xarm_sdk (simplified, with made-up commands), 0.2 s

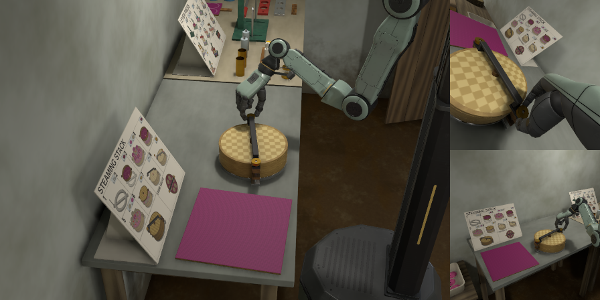R 543 -28 102, 1 0 -100, 71 70 0, 16, tips 19 32 149, 20 82 150, 8 52 89, -14 48 80. Base. Camera 175 1644 1214, 22 -77 -60, -96 -27 0
arm.set_servo_cartesian([542.9, -27.9, 101.8, 179.8, 0.3, 134.7])
arm.set_gripper_position(116)
arm.move_thumb(19.2, 32.1, 148.6)
arm.move_index(20.0, 81.9, 149.6)
arm.move_middle(8.1, 52.1, 89.0)
arm.move_ring(-13.6, 48.4, 80.1)
base.move(0.0, 0.0, 0.0)

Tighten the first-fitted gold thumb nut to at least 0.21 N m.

arm.set_servo_cartesian([542.9, -27.9, 101.6, 179.9, -0.2, 131.2])
arm.set_gripper_position(125)
arm.move_thumb(19.2, 30.0, 148.4)
arm.move_index(19.9, 79.7, 149.6)
arm.move_middle(8.1, 52.3, 89.4)
arm.move_ring(-13.7, 48.4, 80.2)
base.move(-0.1, 0.0, 0.0)
